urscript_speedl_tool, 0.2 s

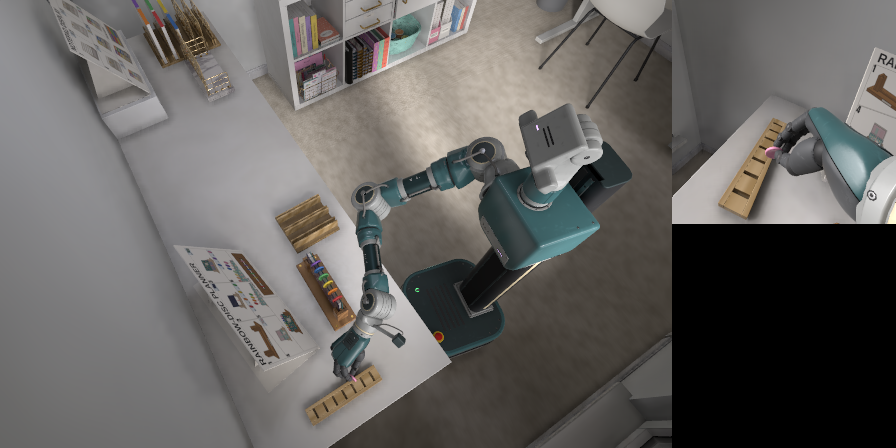R 21 1144 132, 1 90 -43, -81 -25 -54, 0, tips 15 39 123, 24 53 126, 6 54 125, -10 41 58, -22 40 53. Base. Camera 1990, -1 89 46, 100 1 0

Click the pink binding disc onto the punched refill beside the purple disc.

speedl(in_tool([-0.114, -0.018, -0.187, 0.12, 0.01, -0.79]), a=5)
rq_move(255)
set_thumb([0.001, 0.014, -0.007])
set_index([-0.002, -0.007, -0.007])
set_middle([0.000, -0.008, -0.006])
set_ring([0.001, 0.003, -0.006])
set_little([-0.002, 0.004, -0.007])
set_base([0.000, 0.000, 0.00])
